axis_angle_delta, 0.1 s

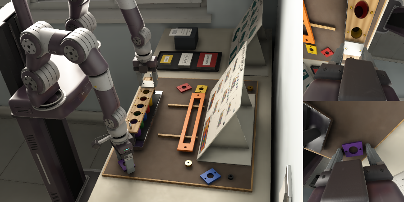R 339 -254 24, 0 0 -100, 68 -73 0, 74. L 343 127 120, 0 0 -100, -100 0 0, 55. Base. Camera 804 -1191 1071, -26 75 -60, 96 24 -12

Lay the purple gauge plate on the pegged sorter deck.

right position: 0.0 0.0 0.0; gripper: 4.9
left position: 0.0 0.0 0.0; rotation: -0.11 0.49 0.86 0.1; gripper: 4.5
base: 0.0 0.0 0.0
